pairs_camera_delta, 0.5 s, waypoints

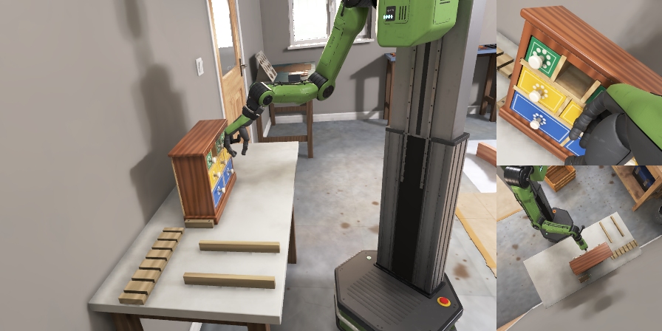R -36 -48 1201, 12 92 37, -99 8 14, 18, tips 15 30 124, 24 63 126, 6 62 124, -10 40 66. Base. Camera 663, -11 -90 -42

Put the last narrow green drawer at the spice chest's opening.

position x=+42 y=+0 z=-8 rotation rx=-1.4 ry=-0.2 rz=-1.7 grip=+1 thumb thumb_x=+0 thumb_y=-1 thumb_z=+0 index index_x=+0 index_y=-1 index_z=+0 middle middle_x=+0 middle_y=+3 middle_z=+1 ring ring_x=+0 ring_y=+0 ring_z=+0
